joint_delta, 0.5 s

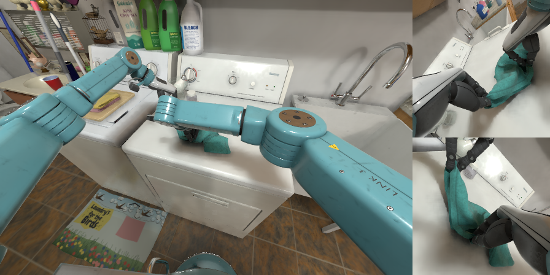R joints 91 -15 -93 62 49 -94 102, 541 96 949, 0 0 -100, 90 -43 0, 0, tips 16 38 125, 21 51 126, 8 52 126. L joints 90 27 -67 46 99 -73 -49, 655 206 1011, 0 0 -100, -46 89 0, 0, tips 18 -37 125, 21 -52 126, 6 -43 123. Torso joints 300. Base. Camera 151 7 1357, 69 6 -72, 8 -100 0

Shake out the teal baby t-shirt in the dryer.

R550599540633526503412500t503537481i498476487m497488493 L541541466635480522686500t501464481i497525487m499507496
